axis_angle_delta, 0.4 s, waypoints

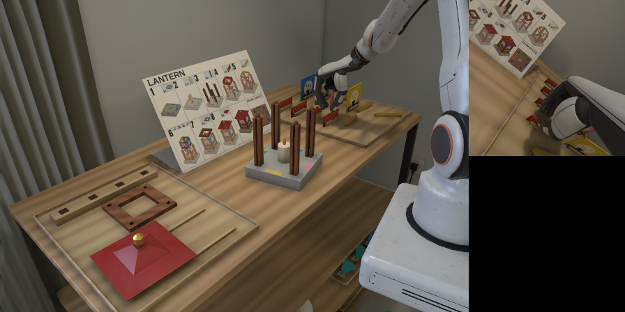R 508 -479 81, 5 -4 -100, 98 -18 6, 15, tips 22 48 176, 33 84 177, 9 85 177, -14 57 93, -30 56 84. Base. Camera 70 709 585, 51 -71 -49, -83 -56 -6

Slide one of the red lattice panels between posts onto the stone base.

position: 0.0 0.0 -0.6; gripper: 1.7; thumb: 0.0 -0.1 0.1; index: 0.1 0.1 0.1; middle: 0.0 0.0 0.1; ring: 0.0 0.0 0.1; little: 0.0 0.0 0.1
base: 0.0 0.0 0.0
